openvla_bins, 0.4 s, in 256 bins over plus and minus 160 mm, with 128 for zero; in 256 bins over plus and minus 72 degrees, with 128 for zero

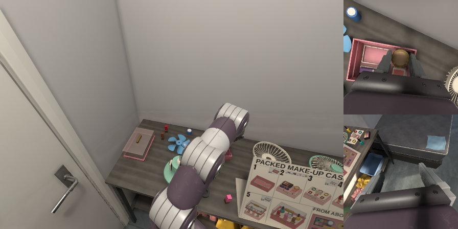R 451 617 126, 75 40 53, 18 64 -75, 94. L 304 151 926, 0 32 95, 100 3 -1, 47. Base. Head 59 41. Camera 811, 0 -75 -66

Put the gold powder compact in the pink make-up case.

128 128 128 128 128 128 255 130 129 129 128 128 128 101 128 128 128 128 128
